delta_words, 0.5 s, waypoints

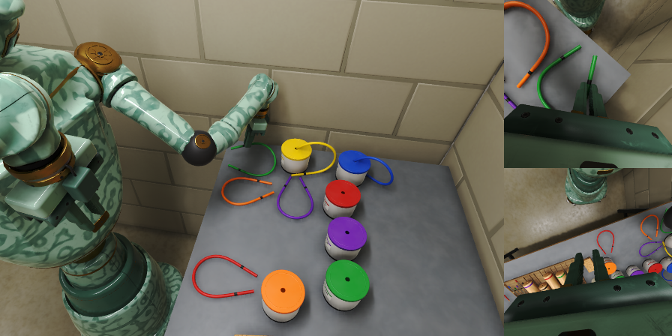R -245 407 284, 3 100 9, 27 -9 96, 18. L -11 742 822, -23 97 -7, -27 1 96, 6. Camera 805, 0 73 69, 100 0 0

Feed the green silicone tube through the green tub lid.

R near 1 tipaway 0 L right 30 up 130 near 49 tipaway 6 cw 4 tipright 20 close 6
